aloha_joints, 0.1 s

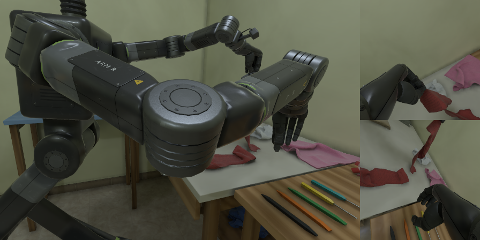R joints 69 40 -54 81 84 -72 -26, 570 -181 942, 0 0 -100, 53 85 0, 37, tips 15 21 124, 21 73 125, 4 73 125, -12 73 122, -28 75 109. L joints 103 25 -86 84 44 -90 79, 645 144 1110, 28 12 -95, -87 -38 -30, 0, tips 13 -43 121, 21 -46 124, 2 -47 126, -13 -47 122, -27 -49 109. Torso joints 282. Base. Camera 235 -663 1139, 13 96 -26, 99 -12 4
[1.800, 0.435, -1.509, 1.465, 0.775, -1.572, 1.383, 0.00, 0.013, -0.043, 0.121, 0.021, -0.046, 0.124, 0.002, -0.047, 0.126, -0.013, -0.047, 0.122, -0.027, -0.049, 0.109, 1.201, 0.695, -0.951, 1.420, 1.466, -1.254, -0.447, 0.39, 0.015, 0.021, 0.124, 0.021, 0.073, 0.125, 0.004, 0.073, 0.125, -0.012, 0.073, 0.122, -0.028, 0.075, 0.109, 0.282, 0.000, 0.000, 0.000]

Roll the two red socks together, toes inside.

[1.806, 0.490, -1.533, 1.536, 0.798, -1.574, 1.408, 0.00, 0.019, -0.066, 0.109, 0.019, -0.031, 0.116, 0.005, -0.038, 0.120, -0.013, -0.047, 0.122, -0.027, -0.049, 0.109, 1.207, 0.696, -0.950, 1.423, 1.467, -1.259, -0.443, 0.39, 0.015, 0.021, 0.124, 0.021, 0.073, 0.125, 0.004, 0.072, 0.125, -0.012, 0.072, 0.121, -0.027, 0.076, 0.109, 0.279, 0.000, 0.000, 0.000]
